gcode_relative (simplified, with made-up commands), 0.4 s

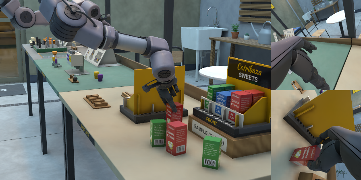R 479 -537 88, 42 -18 -89, 49 87 6, 26, tips 15 17 124, 23 73 126, 5 44 73, -11 40 65, -27 38 59. L 687 99 252, 23 -4 -97, -83 -54 -17, 96, tips 15 12 123, 26 -105 124, 5 -106 125, -16 -106 122, -40 -102 103. Base. Camera -436 -1341 460, 65 72 -25, 74 -67 1

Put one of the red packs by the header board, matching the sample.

T1 G91 G1 X-0.1 Y0.1 Z12.1 A0.0 B0.0 C0.0 S9.4
T1 M100 (thumb) 0.0 5.4 -1.3
T1 M100 (index) -0.6 -5.7 -1.7
T1 M100 (middle) 0.0 0.1 -2.6
T1 M100 (ring) 0.0 0.0 -2.6
T1 M100 (little) -0.1 0.0 -2.5
